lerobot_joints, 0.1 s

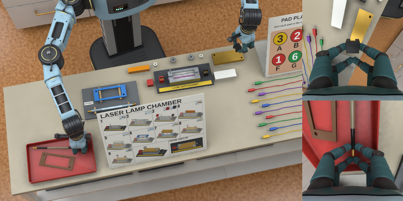R joints 89 42 -90 46 -92 84 26, 620 -410 822, 8 -3 -100, -93 37 -9, 5, tips 19 -10 131, 19 12 132, -19 7 130, -19 -6 130. L joints 102 69 -86 92 -85 105 -150, 475 389 937, 0 0 -100, -99 -11 0, 22, tips 18 19 130, 19 -19 130, -19 -4 126, -19 6 126. Torso joints 562. Base. Camera 1239 -310 2625, -36 13 -92, 36 93 -1
{"right_j1.pos": 89.2, "right_j2.pos": 41.6, "right_j3.pos": -90.2, "right_j4.pos": 45.9, "right_j5.pos": -92.3, "right_j6.pos": 84.4, "right_j7.pos": 26.0, "right_grip.pos": 5, "right_thumb_x.pos": 18.6, "right_thumb_y.pos": -9.8, "right_thumb_z.pos": 131.3, "right_index_x.pos": 18.6, "right_index_y.pos": 11.9, "right_index_z.pos": 132.1, "right_middle_x.pos": -18.6, "right_middle_y.pos": 7.0, "right_middle_z.pos": 130.4, "right_ring_x.pos": -18.6, "right_ring_y.pos": -6.1, "right_ring_z.pos": 130.4, "left_j1.pos": 102.0, "left_j2.pos": 68.8, "left_j3.pos": -86.1, "left_j4.pos": 91.7, "left_j5.pos": -85.1, "left_j6.pos": 104.8, "left_j7.pos": -149.8, "left_grip.pos": 19, "left_thumb_x.pos": 18.5, "left_thumb_y.pos": 18.8, "left_thumb_z.pos": 130.3, "left_index_x.pos": 18.6, "left_index_y.pos": -18.9, "left_index_z.pos": 130.4, "left_middle_x.pos": -18.6, "left_middle_y.pos": -4.1, "left_middle_z.pos": 125.5, "left_ring_x.pos": -18.6, "left_ring_y.pos": 5.5, "left_ring_z.pos": 125.9, "t1.pos": 562.4, "forward.pos": 0.0, "left.pos": 0.0, "turn_left.pos": 0.0}

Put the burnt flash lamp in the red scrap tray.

{"right_j1.pos": 89.3, "right_j2.pos": 41.5, "right_j3.pos": -90.2, "right_j4.pos": 45.8, "right_j5.pos": -92.3, "right_j6.pos": 84.5, "right_j7.pos": 26.0, "right_grip.pos": 12, "right_thumb_x.pos": 18.6, "right_thumb_y.pos": -15.4, "right_thumb_z.pos": 131.3, "right_index_x.pos": 18.6, "right_index_y.pos": 16.2, "right_index_z.pos": 131.5, "right_middle_x.pos": -18.6, "right_middle_y.pos": 12.4, "right_middle_z.pos": 130.3, "right_ring_x.pos": -18.6, "right_ring_y.pos": -12.2, "right_ring_z.pos": 130.3, "left_j1.pos": 102.0, "left_j2.pos": 68.8, "left_j3.pos": -86.1, "left_j4.pos": 91.7, "left_j5.pos": -85.1, "left_j6.pos": 104.8, "left_j7.pos": -149.8, "left_grip.pos": 6, "left_thumb_x.pos": 18.5, "left_thumb_y.pos": -9.6, "left_thumb_z.pos": 116.9, "left_index_x.pos": 20.6, "left_index_y.pos": 25.0, "left_index_z.pos": 98.4, "left_middle_x.pos": -18.6, "left_middle_y.pos": 21.5, "left_middle_z.pos": 106.3, "left_ring_x.pos": -18.6, "left_ring_y.pos": -20.6, "left_ring_z.pos": 106.5, "t1.pos": 562.4, "forward.pos": 0.1, "left.pos": 0.1, "turn_left.pos": 0.0}
